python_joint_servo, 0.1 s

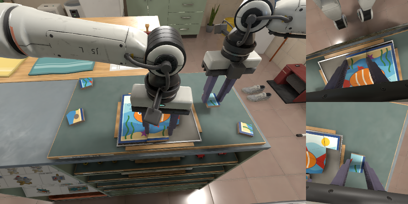R joints 110 50 -109 106 -79 83 54, 446 -236 75, 0 0 -100, -1 -100 0, 43. L joints 102 6 -98 103 -81 81 -94, 352 -42 55, 1 0 -100, 16 99 0, 58. Torso joints 353. Base. Head -5 50. Camera 146 -7 437, 64 -5 -77, -8 -100 0
right.servo_j([1.917, 0.865, -1.898, 1.853, -1.371, 1.455, 0.946])
right.gripper.move(0.043)
left.servo_j([1.773, 0.109, -1.709, 1.790, -1.406, 1.420, -1.644])
left.gripper.move(0.058)
torso.move(0.353)
base.move(0.000, 0.000, 0.000)
head.move(-0.084, 0.879)

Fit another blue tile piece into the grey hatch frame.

right.gripper.move(0.040)
left.servo_j([1.761, 0.110, -1.720, 1.786, -1.419, 1.411, -1.647])
left.gripper.move(0.056)
head.move(-0.086, 0.877)
